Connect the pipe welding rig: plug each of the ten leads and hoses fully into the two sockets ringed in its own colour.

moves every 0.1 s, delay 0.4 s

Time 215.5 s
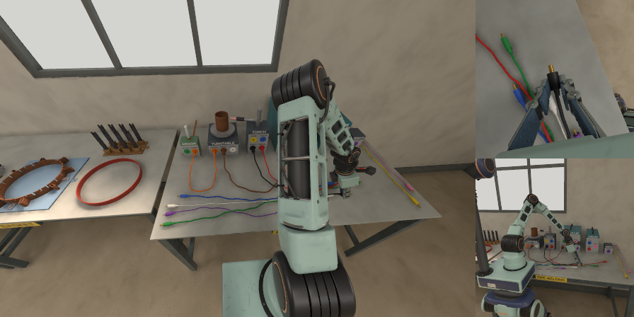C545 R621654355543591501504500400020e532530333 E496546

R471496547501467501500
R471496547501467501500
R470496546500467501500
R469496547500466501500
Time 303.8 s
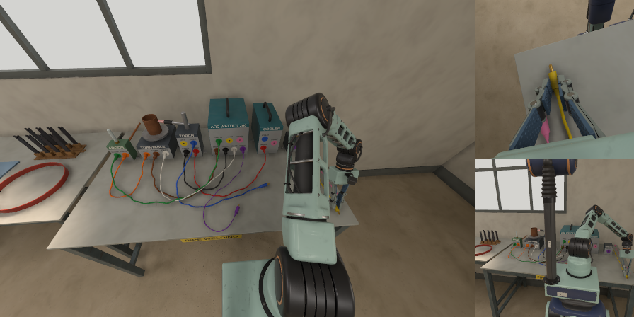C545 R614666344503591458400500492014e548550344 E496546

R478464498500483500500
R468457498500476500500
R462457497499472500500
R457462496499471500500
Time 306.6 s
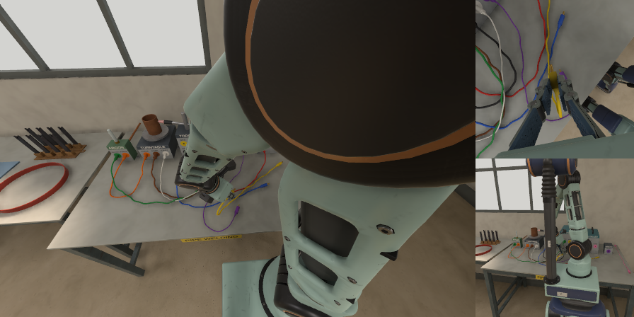C545 R485631337521590537588499452014e511500274 E496546

R509500564500489500500
R509500565501489500500
R509500566501489500500
R509500566501489501500
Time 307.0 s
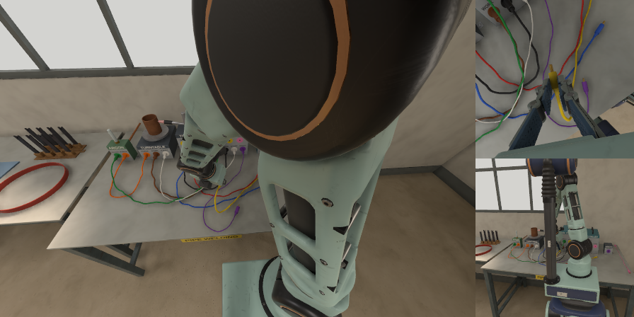C545 R481630354512591540596500472014e508501279 E496546

R509501563501489501500
R508504558501490500500
R505509549501492500500
R503513539501494501500
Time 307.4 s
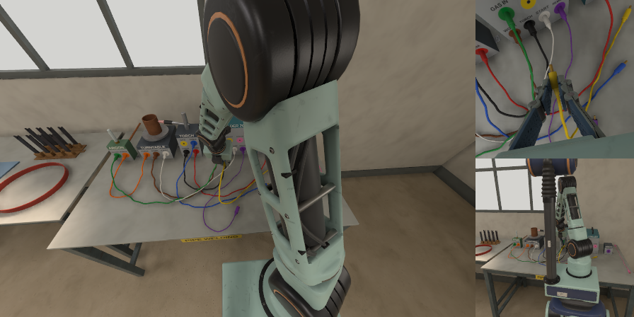C545 R485630385505591541599499490014e508508300 E496546

R501514528501496501500
R500512517
R499508508500499500500
R500504503
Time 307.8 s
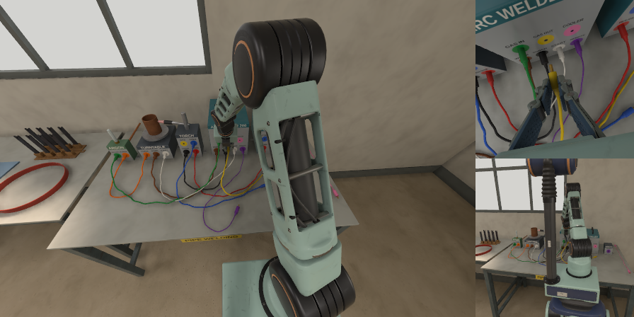C545 R488633409499591542600500504014e512516316 E496546

hold
hold
hold
hold
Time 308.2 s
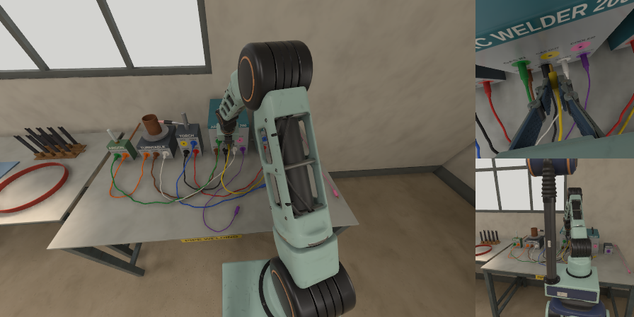C545 R488637415497591542600500507014e513520320 E496546

hold
R502500504
R503500507501499500500
R502500508
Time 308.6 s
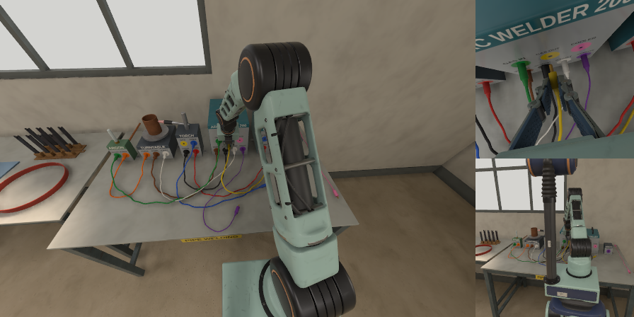C545 R488638415497591542600500507014e513520321 E496546

R500500507
R498500506
R499500506
R499500509
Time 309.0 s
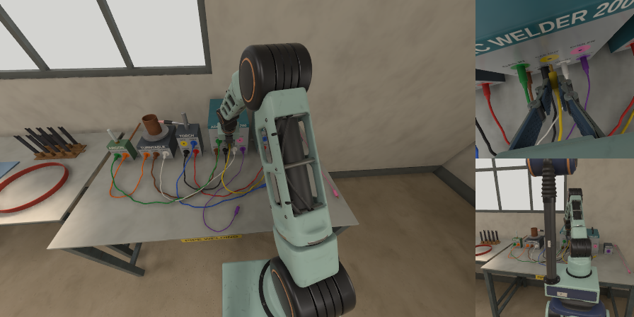C545 R488638417497590542600500507014e513520322 E496546

R499499511
R499499513502500500500
R499498515504499501500
R499497515505499501500
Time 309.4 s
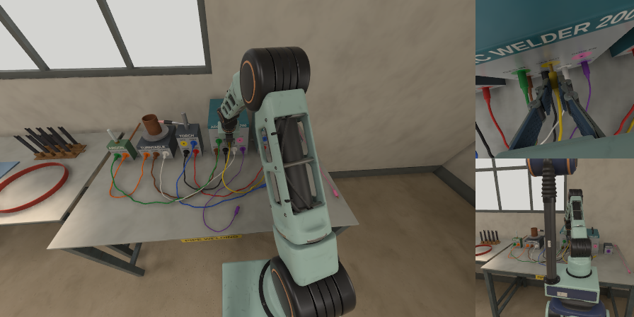C545 R488638420497590543600500508014e514522323 E496546

R499496518506500501500
R498495520506500501500
R498495520
R499495520
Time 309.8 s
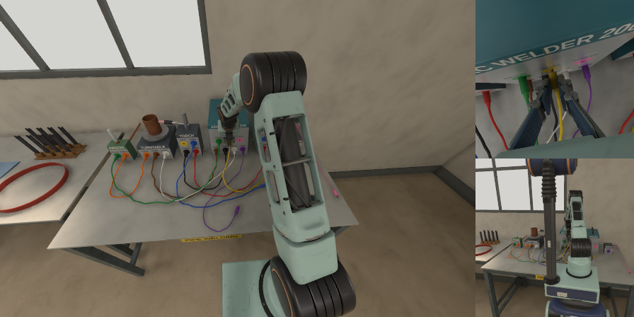C545 R488638423497590543600500508014e514524326 E496546

hold
R499496516
hold
R499496515
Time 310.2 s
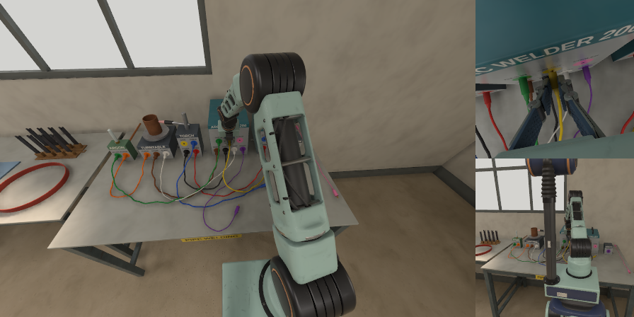C545 R488637424497590543600500508014e513524327 E496546

R499498508502500501500
R499499502500500500512
R499500500499500500500
hold
hold
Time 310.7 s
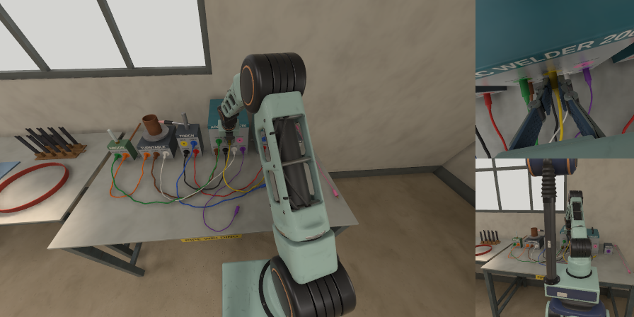C545 R488637424496590544600500508014e514524326 E496546

R501499499
R501495497
R502490494
R506482485501502500500
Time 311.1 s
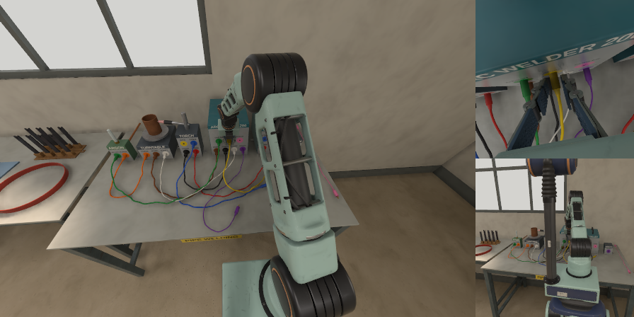C545 R488637424496591542600500508026e514524326 E496546

R512478477500505500500
R523478474500509500500
R535483476499513499500
R546491485499516499500
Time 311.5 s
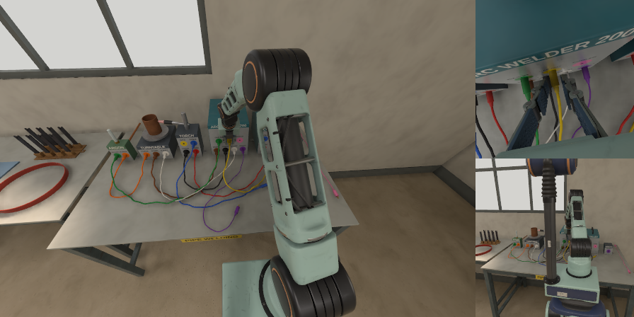C545 R489633420497590543600500507026e515520321 E496546

R556498494499518500500
R562503499499519500500
R564504501500520500500
R562505501500519499500
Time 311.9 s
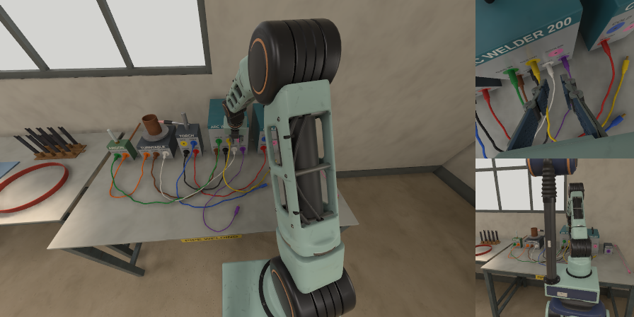C545 R500626411503590543600500492026e516513313 E496546

R559507501500518499500
R549514501500515499500
R538521501500512500500
R525530501500508500500
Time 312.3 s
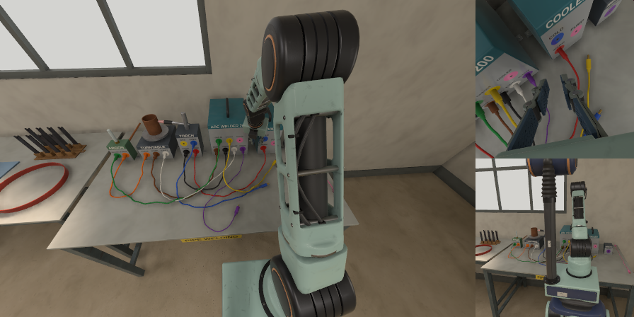C545 R530627410516590539592501461026e521512312 E496546

R516536501500505499500
R509537500500503499500
R506532500
R505525499500501500500
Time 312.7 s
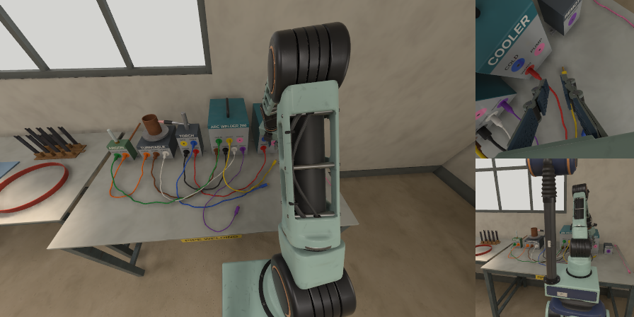C545 R547634411523591536584501445026e522515317 E496546

R503515500500501500500
R501506500
R500502500
hold
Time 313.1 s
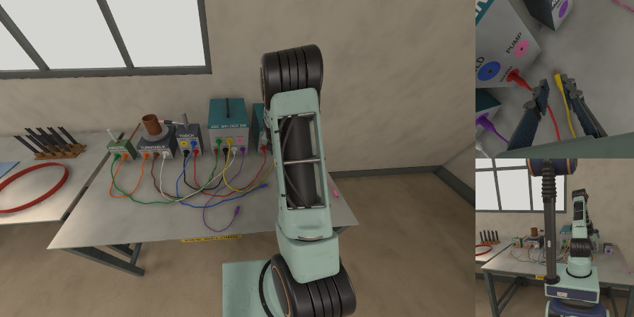C545 R551649411525591534582500442026e521523326 E496546

hold
R501505500500499500500
R501512500500497500500
R501520500500496500500
R500525500500496500500
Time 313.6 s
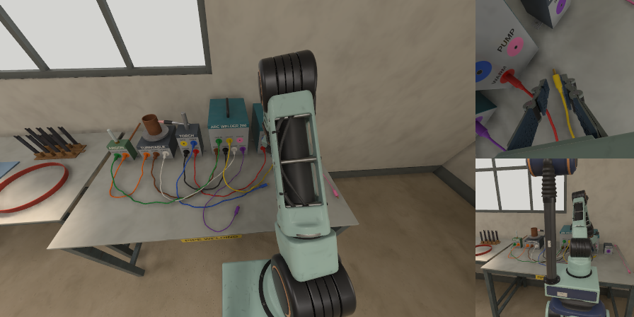C545 R551652411525591534581500442026e521525328 E496546

R500523500500497500500
R501518500
R500511500
R500506499
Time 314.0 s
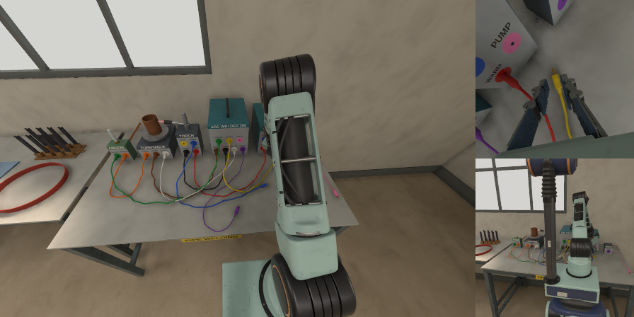C545 R552657411524591535583500444026e521527330 E496546

hold
hold
R500500501500500500474
hold
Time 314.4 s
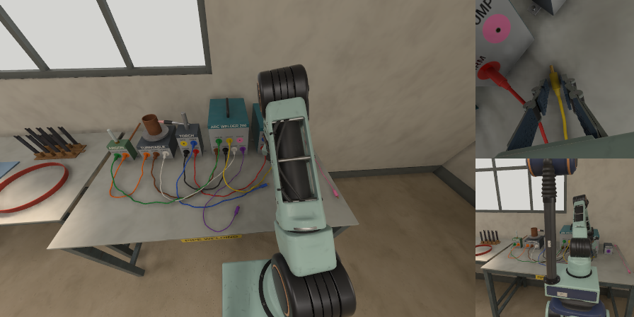C545 R552665411523591536585500447026e521532334 E496546

R500500500
hold
hold
hold
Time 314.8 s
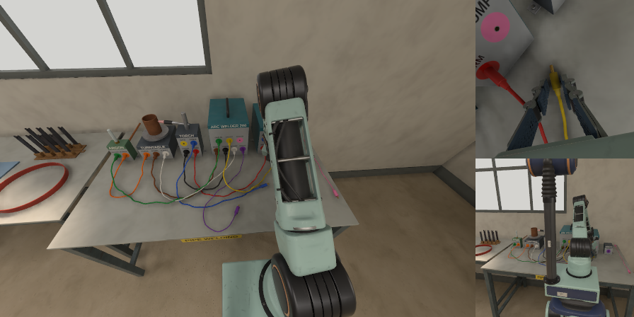C545 R552665411523591536585500447023e521532335 E496546

hold
hold
R499494500
R498487499500499500500
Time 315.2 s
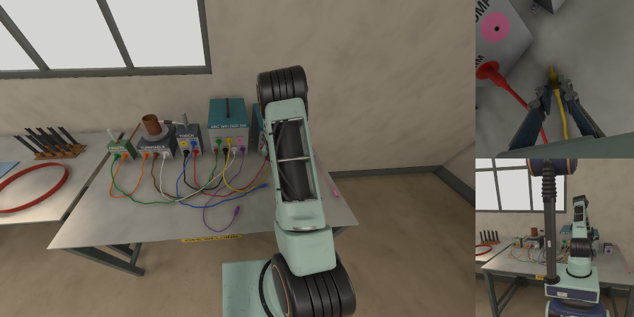C545 R552665411523591536585500447015e521532335 E496546

R496473499500498500500
R493460498500497500500
R488448497500496500500
R484443495500495500500
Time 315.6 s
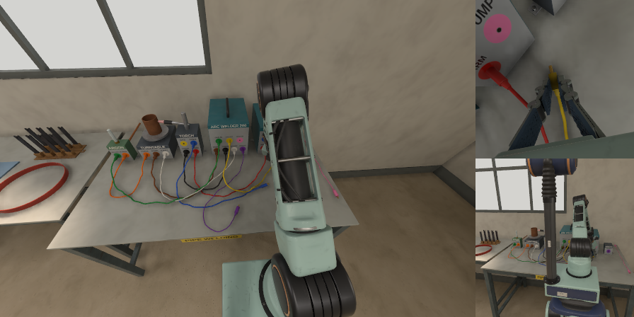C545 R551663411523591536585500447014e521531333 E496546

R477450494499493500500e509472466
R470461492499491500500e506479471
R461476490499489500500e498485477
R452489488500487500500e492490483
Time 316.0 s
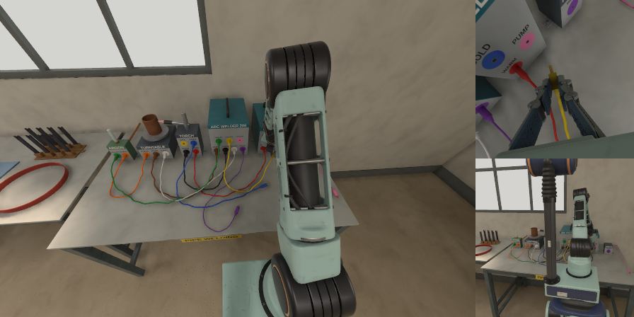C545 R548645410521590538587500451014e523521324 E496546

R448498487500486500500e489493487
R447500486500486501500
R445500486500486501500
R446500486499486500500
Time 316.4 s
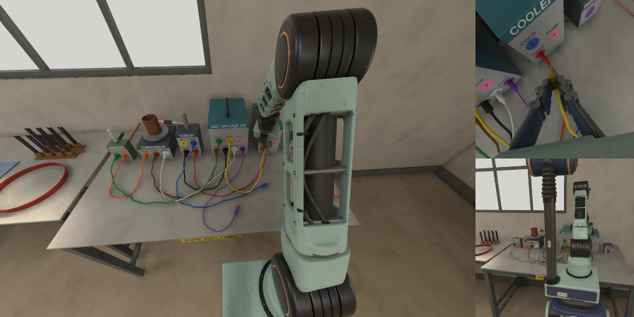C545 R533630406515591540594500465014e524511312 E496546

R445501490499488500500
R442501494500490501500
R439500498500493501500
R436500502500495500500
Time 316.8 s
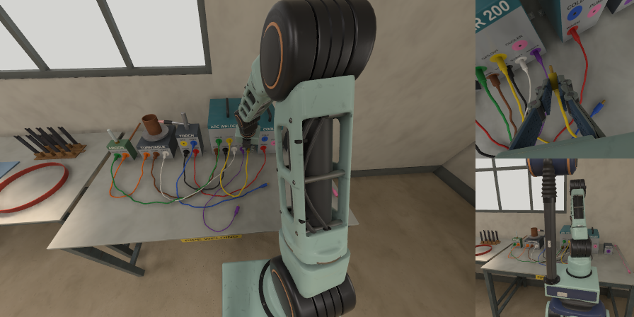C545 R510630400507590542599500485014e519509306 E496546

R436500505500497500500
R433500506500497501500
R434500507
R435500507501498501500
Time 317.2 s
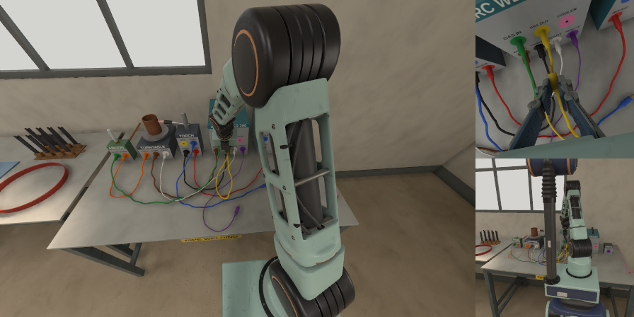C545 R484630398501591542600500498014e511510306 E496546

R433501506501497500500
R436501506501497500500
R443504509
R455509513501498501500
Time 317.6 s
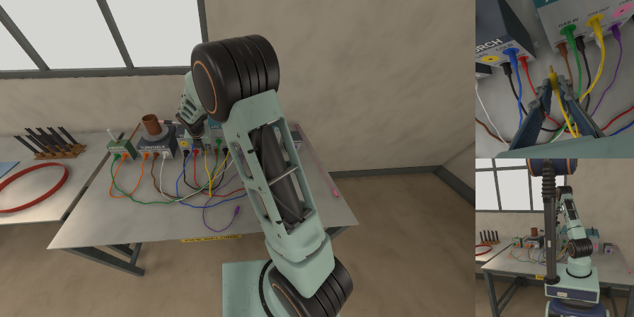C545 R455630401499591542600500502014e498517310 E496546

R471515516
R484518517
R494515514500499501500
R498510510
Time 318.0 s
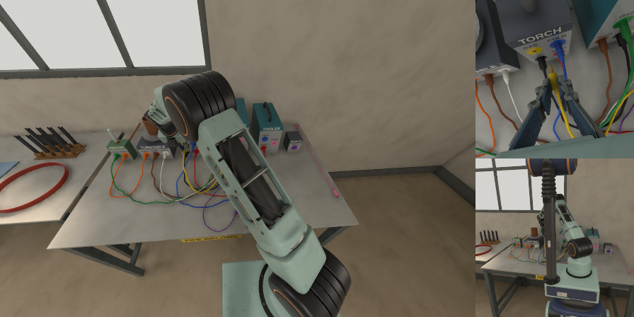C545 R430631404499591542600499505014e484529314 E496546

R500504505
hold
hold
hold
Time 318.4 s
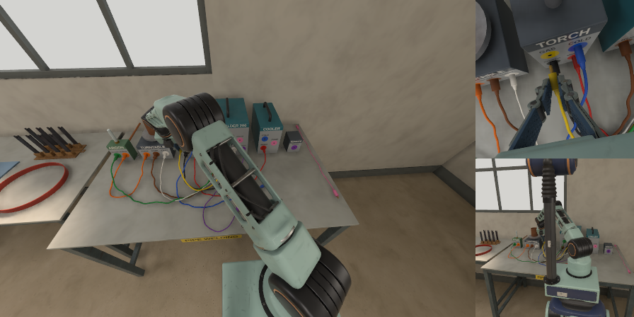C545 R423638410498591542600500506014e479540320 E496546

hold
R501500504
R502500507500501500500
R502500508
R501499507
R500500506
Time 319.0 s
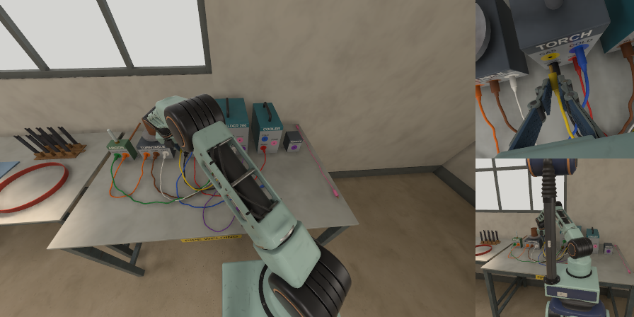C545 R423638411497591542600500507014e479541321 E496546

R499500506
R499500508
R500499511
R500500513502500501500
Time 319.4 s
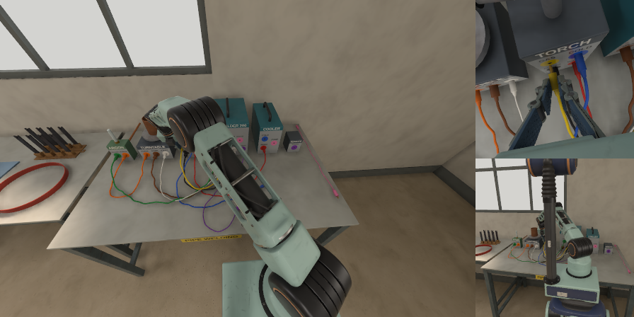C545 R424638414498591542600500506014e479543323 E496546

R501499515504500501500
R501498516504500501500
R502497519505500501500
R502497520
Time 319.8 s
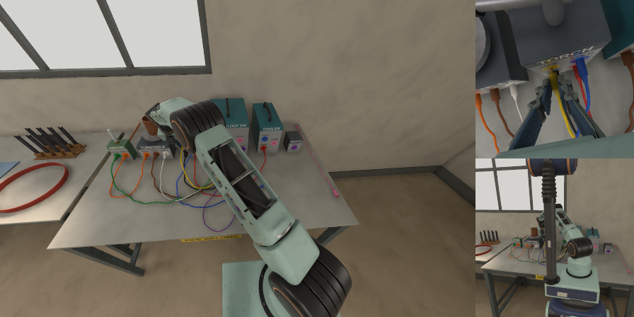C545 R424638417498591541600500506014e479546325 E496546

R503496521506500501500
hold
hold
hold
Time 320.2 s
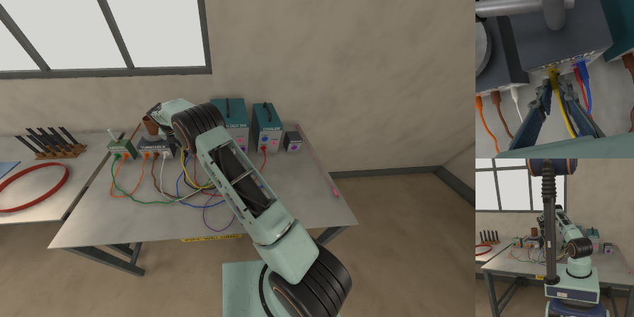C545 R424638419498590543600500505014e479547326 E496546

R501498509502501500500
R500500502499500500512
R500500501
R500501500
hold
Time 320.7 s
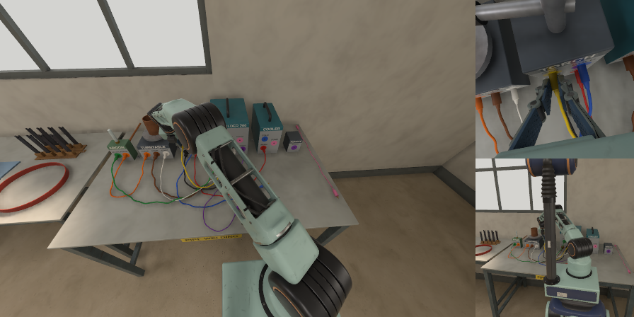C545 R424638420497590543600500506014e479547327 E496546

R499499499
R501495497500501499500
R503490493
R507483484500504500500
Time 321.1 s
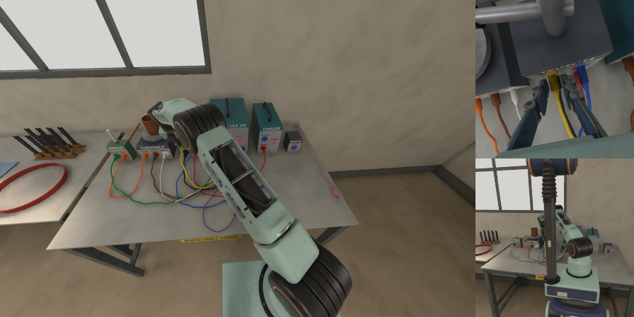C545 R424639419497591542600500506027e479547326 E496546

R514477474500508500500
R524479467500511500500
R535485466500514500500
R547494470500517500500e514467476
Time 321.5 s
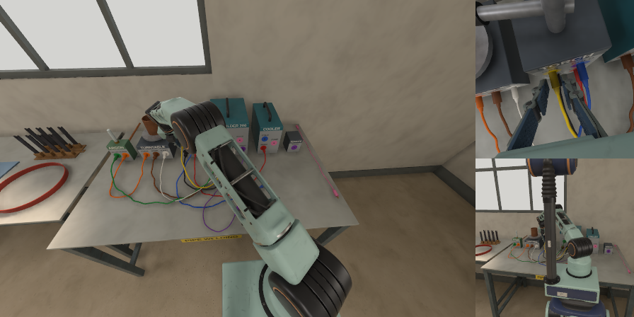C545 R424636417498591542600500505027e480542322 E496546

R555502474499519499500
R560508478499520499500
R561509480499519499500
R562510481499519499500
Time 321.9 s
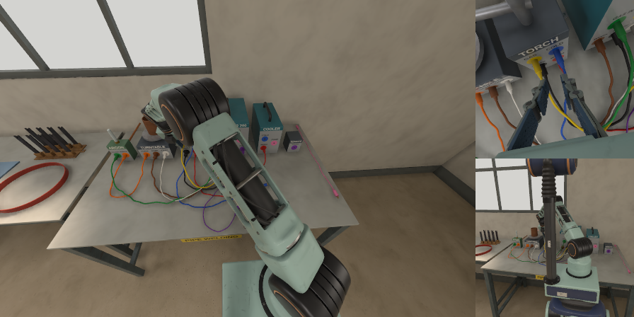C545 R434628405504590543599501490027e482530313 E496546

R562510481499519499500
R561510481500519499500
R561509481500519499500
R560509481499519499500
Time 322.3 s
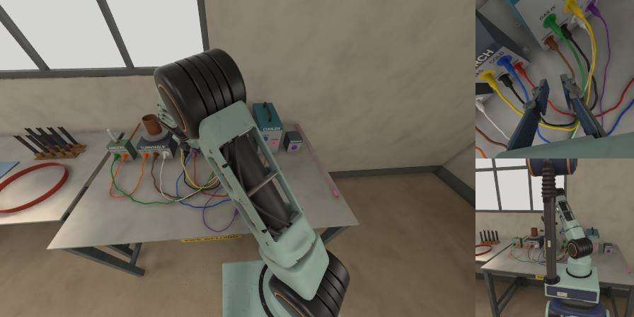C545 R458631395515590540593501463027e488520305 E496546

R561510481499519500500
R560510481500519500500
R559511481500519499500
R554514483499517499500
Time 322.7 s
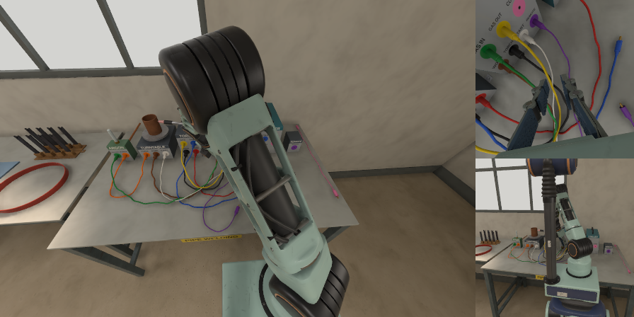C545 R485635386526590534579501438027e493515301 E496546

R547519485499515499500
R537522488500511499500
R527523491500508500500
R518518494500505500500
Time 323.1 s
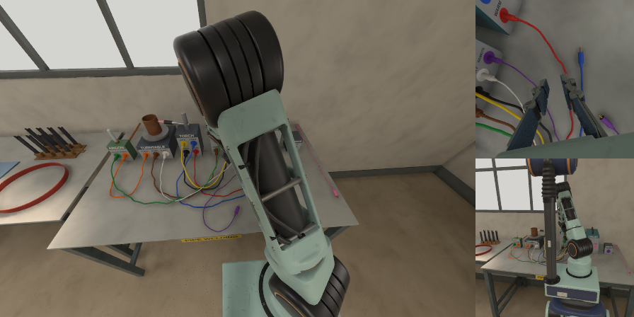C545 R514640377535591524556501417027e498513302 E496546

R510512497500503500500
R504506498
hold
hold
